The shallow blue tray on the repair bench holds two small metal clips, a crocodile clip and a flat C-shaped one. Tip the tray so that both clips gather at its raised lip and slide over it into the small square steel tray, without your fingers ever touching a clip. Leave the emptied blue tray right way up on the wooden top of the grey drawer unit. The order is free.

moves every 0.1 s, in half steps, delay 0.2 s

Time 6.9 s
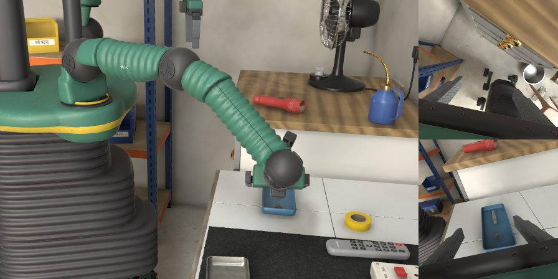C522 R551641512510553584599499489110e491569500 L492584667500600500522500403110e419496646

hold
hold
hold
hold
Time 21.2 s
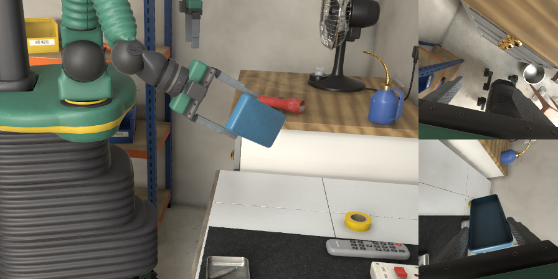C522 R529587494585550514547414521084e436497528 L492584667500600500522500403110e420496646

R531474611524498522500
R529478611524498522500
R529480613526496524500
R528484615526496524500
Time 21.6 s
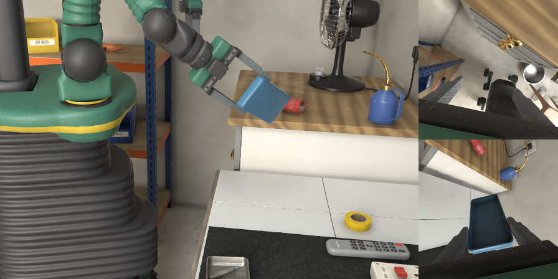C522 R536582517576560525561421508084e435495540 L492584667500600500522500403110e419496646

R528486615526496524500
R526488615526498522500
R524490614526498522500
R522492614524498524500
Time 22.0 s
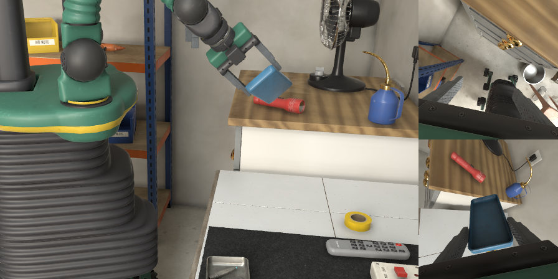C522 R543580541563567538574433496084e437495541 L492584667500600500522500403110e419496646

R522494614524498524500
R522498616524498522500e545512468
R522500616524498522500
R520502614524498520500
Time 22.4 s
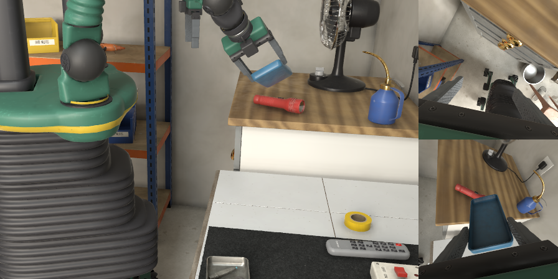C522 R548580565550570551585449487084e444497537 L492584668500600500522500403110e419496646

R518504616524498520500
R518506616524498520500
R516508616522498520500
R514510616520498520500
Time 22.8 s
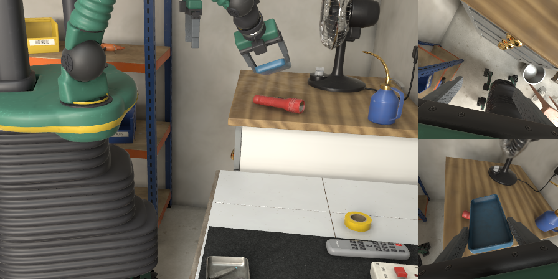C522 R553581589538567563592466481084e457502532 L492584667500600500522500403110e419496646

R514512614521498518500
R514514614521500516500
R514518614519500516500
R513520611517500515500
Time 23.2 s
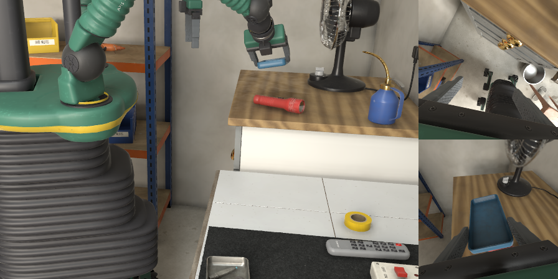C522 R557585614528562573596482479084e472510535 L492584667500600500522500403110e419496646

R513524611517500515500
R511528609517500513500
R511532607515500511500
R509536605509500507500
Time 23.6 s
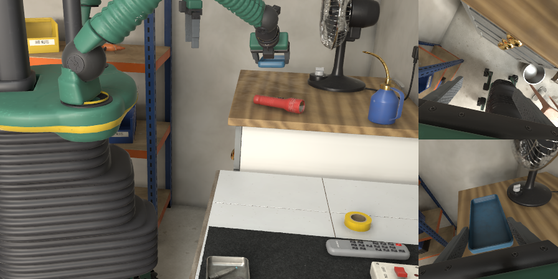C522 R559590638519556580598496479084e486520544 L492584668500600500522500403110e419496646

R507542601
R506552591502502500500
R506560575
R504560550502502498500
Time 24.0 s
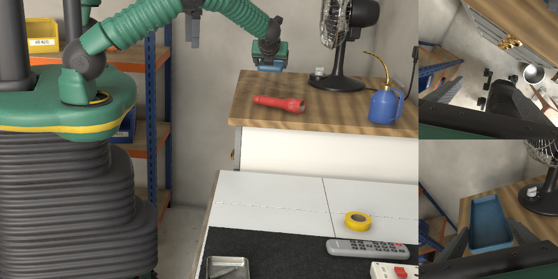C522 R561600659517554583598501480084e494533557 L492584668500600500522500403110e419496646

R502556528
R501546510
R500534502
R498522498
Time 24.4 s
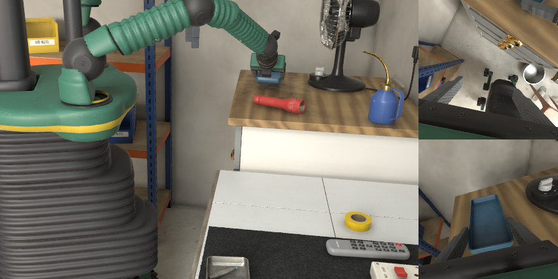C522 R562612667517553583598500479084e498542562 L492584668500600500522500402110e419496646

R498514498
R500506498
R498502496
hold
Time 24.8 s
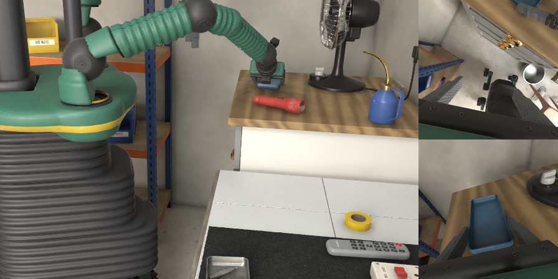C522 R562616668518553583598500479084e499545562 L492584668500600500522500403110e419496646

hold
hold
R498500498498500502526
hold
R498498498500500500500
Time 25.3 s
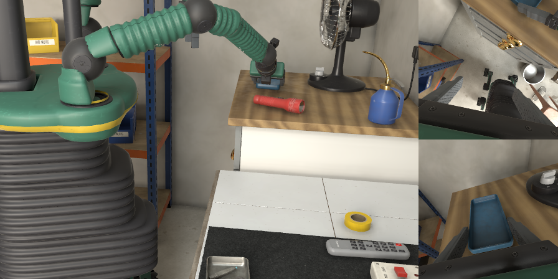C522 R562616667518553583598500479091e499545562 L492584668500600500522500403110e419496646

hold
R496486496
R497464492
R496442482
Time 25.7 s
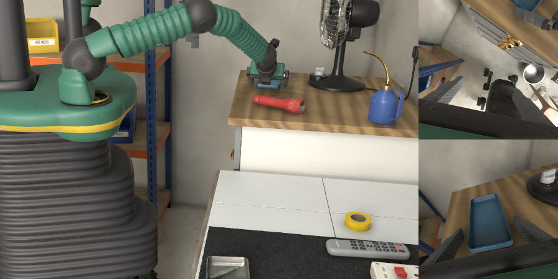C522 R562615667518553583598500479110e499545562 L492584668500600500522500403110e419496646

R493424467
R490422457
R488428453
R488442453
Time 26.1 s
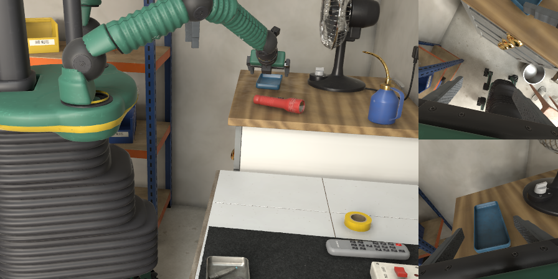C522 R561602662518553583598500479110e495534558 L492584668500600500522500403110e419496646

R490454457
R493470469
R493484485
hold
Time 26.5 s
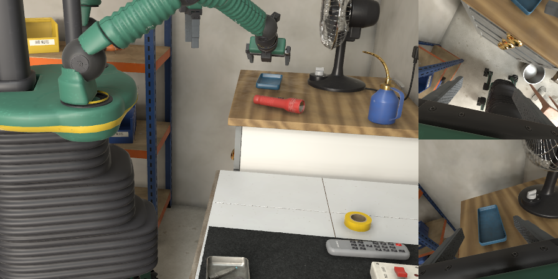C522 R559593653518553583598500479110e490526552 L492584668500600500522500403110e419496646

hold
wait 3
R498498496
hold
hold
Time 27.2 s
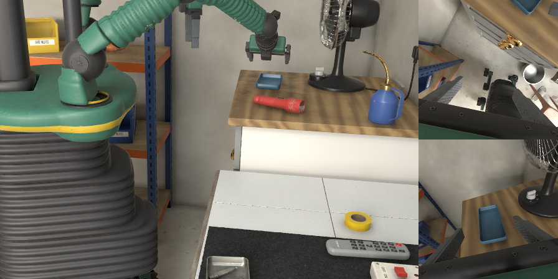C522 R559592653518553583598500479110e490526551 L492584668500600500522500403110e419496646

hold
hold
hold
hold
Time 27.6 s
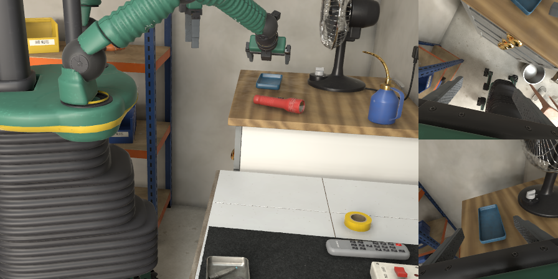C522 R559592652518553583598500479110e490526551 L492584668500600500522500403110e419496646

hold
hold
hold
hold
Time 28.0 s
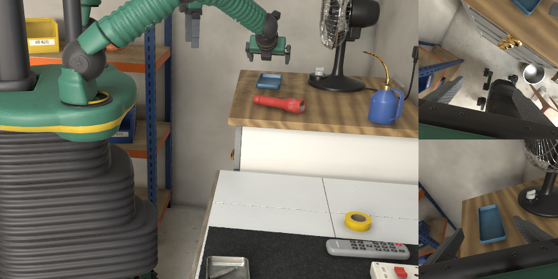C522 R559592652518553583598500479110e490526551 L492584668500600500522500403110e419496646

hold
hold
hold
hold
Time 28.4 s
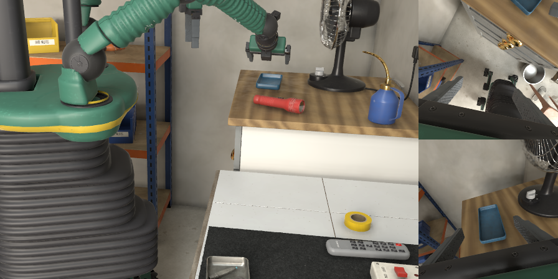C522 R559592652518553583598500479110e490526551 L492584668500600500522500403110e419496646

done
